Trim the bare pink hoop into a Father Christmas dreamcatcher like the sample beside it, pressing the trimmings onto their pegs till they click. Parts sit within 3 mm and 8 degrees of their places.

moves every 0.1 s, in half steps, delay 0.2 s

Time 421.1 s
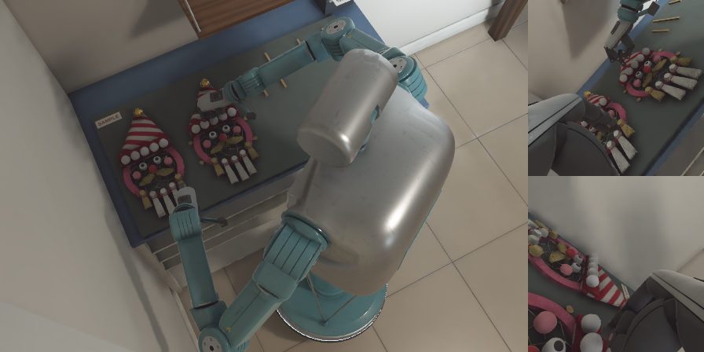C567 R443871458468595496406467489000t521544580i518545623m506543574e545806482 L442848373500600500529500404096t515512623i521394624m504394625e468821284

R510538502i500501500
R510538502
Ri500501501
Ri499502501 L497502503
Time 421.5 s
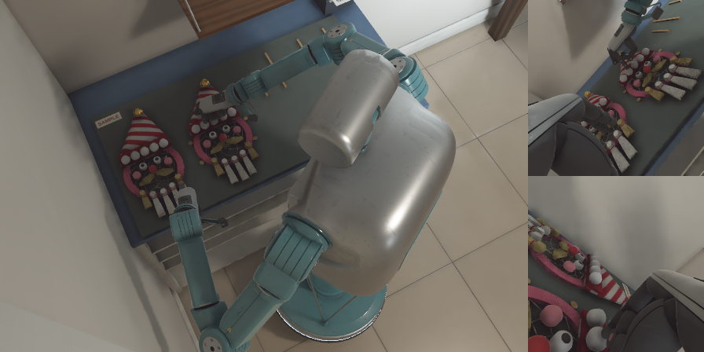C567 R443873458465594496407465489000t521544580i518545624m506543574e546808481 L442848373500600500529500404096t515512623i521394624m504394625e468821284

hold
Ri499503501
R503526503i499503501
R499506502
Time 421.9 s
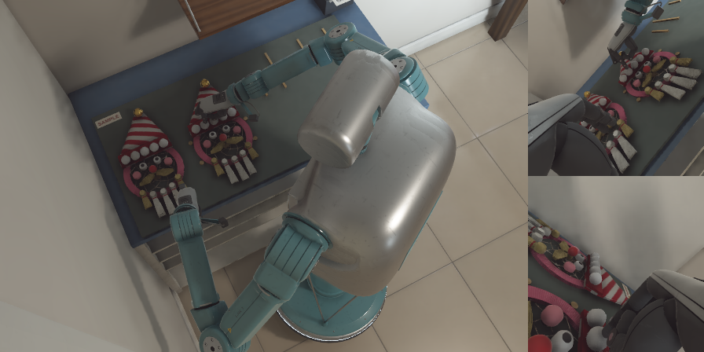C567 R444873458465594496407465489000t521544580i517547624m506543574e546809481 L442848373500600500529500404096t515512623i521394624m504394625e468821284

R497490501i499503501
R501482503
R515478506i500499500
R529484517
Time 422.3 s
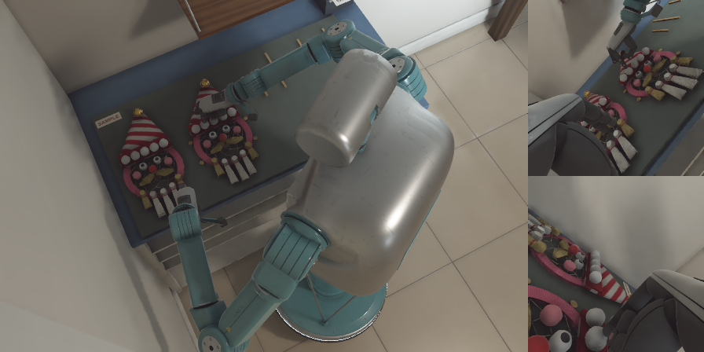C567 R444872458467594496406467489000t521544580i517550625m506543574e546807482 L442849373500600500529500404096t515512623i521394624m504394625e468821284

R530494520
R522506514i500499500
R513518506
R508528501
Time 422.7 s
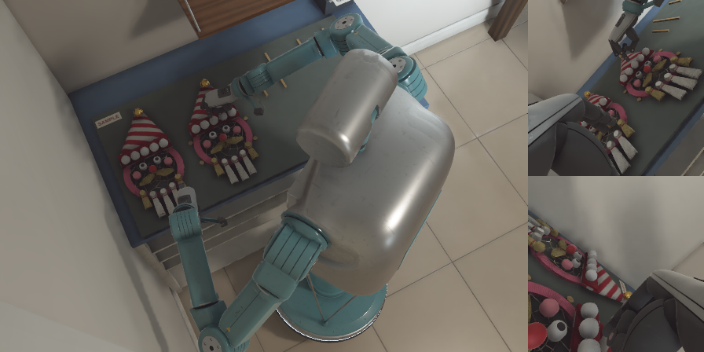C567 R449870461468595496406467489000t521544580i517548625m506543574e551805485 L442848373500600500529500404096t515512623i521394624m504394625e468821284

R508534501
R508534501
R510536502
R510534502
